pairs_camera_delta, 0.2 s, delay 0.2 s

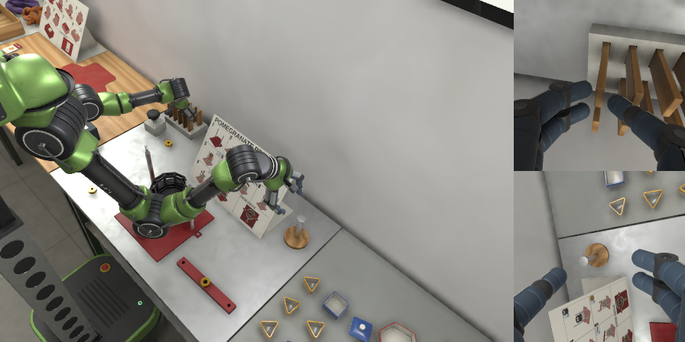R 92 81 1128, 33 64 70, -73 64 -24, 60, tips 0 -39 146, 12 38 146, -12 38 146. L -299 -247 1744, 24 45 86, -74 -49 46, 15, tips 0 16 145, 12 -15 146, -12 -16 147. Base. Camera 1291, 6 -66 -75

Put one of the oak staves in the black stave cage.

R: position x=+0 y=+0 z=+0 rotation rx=-0.1 ry=+0.0 rz=+0.0 grip=+1 thumb thumb_x=+0 thumb_y=+0 thumb_z=+0 index index_x=+0 index_y=+0 index_z=+0 middle middle_x=+0 middle_y=+0 middle_z=+0 | L: position x=+1 y=+15 z=+13 rotation rx=+0.0 ry=+0.2 rz=+0.2 grip=-6 thumb thumb_x=+0 thumb_y=-4 thumb_z=+0 index index_x=+0 index_y=+5 index_z=+0 middle middle_x=+0 middle_y=+5 middle_z=+0 | base forward=+0 left=+0 turn_left=+0.0
